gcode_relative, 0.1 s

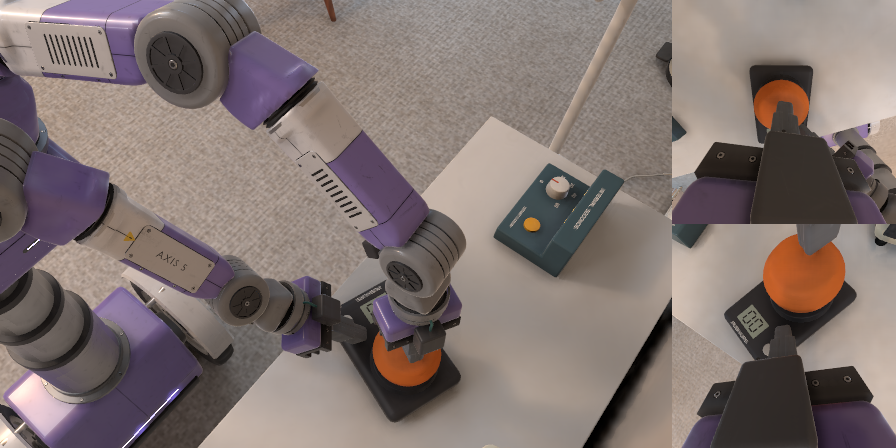R 527 285 52, 52 43 -74, 64 -77 0, 0. L 613 298 121, 12 -7 -99, -50 -87 0, 0. Camera 704 37 908, -32 38 -87, 77 63 -1

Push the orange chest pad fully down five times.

T2 G91 G1 X0.0 Y0.0 Z0.0 A0.0 B0.0 C0.0 S0.4
